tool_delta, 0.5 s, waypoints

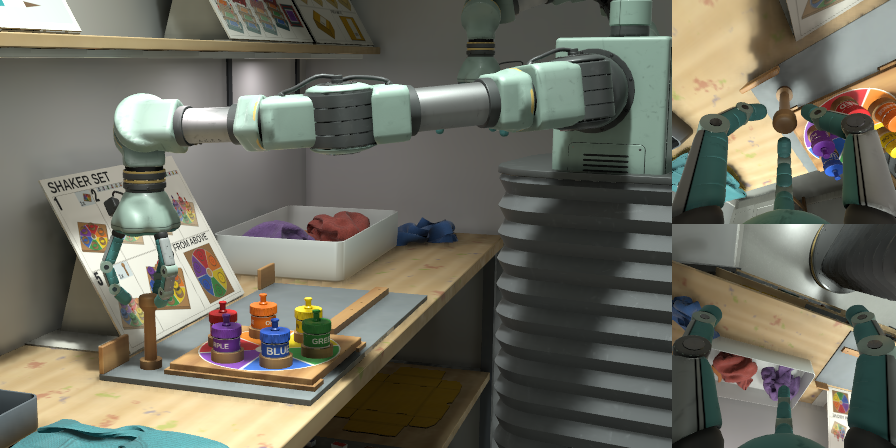R 302 141 2092, 0 100 0, -50 0 -87, 142, tips 0 -82 147, 71 41 147, -71 41 147. L -268 329 1376, 0 100 0, 30 0 95, 46, tips 0 31 146, 27 -15 147, -27 -15 147. Base. Camera 447, 0 16 99, 100 0 0

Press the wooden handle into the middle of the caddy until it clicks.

R500500500500500500500 L500500506500500500501t500500500i500500500m500500500 B500500500
